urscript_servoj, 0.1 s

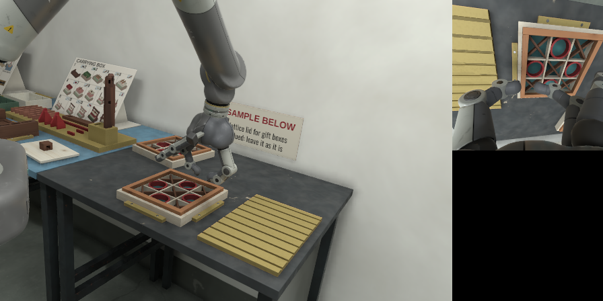R joints 23 34 41 110 -33 50 -108, 559 126 95, -1 15 -99, -52 85 13, 22, tips 0 -24 158, 30 125 157, 0 22 160, -30 124 157. Torso joints 702. Camera 175 -613 447, 49 81 -31, 87 -48 11
servoj([0.4098, 0.5940, 0.7189, 1.9209, -0.5742, 0.8774, -1.8787])
rq_move(217)
set_thumb([0.000, -0.024, 0.158])
set_index([0.030, 0.125, 0.157])
set_middle([0.000, 0.022, 0.160])
set_ring([-0.030, 0.124, 0.157])
set_torso([0.702])

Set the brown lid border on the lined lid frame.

halt
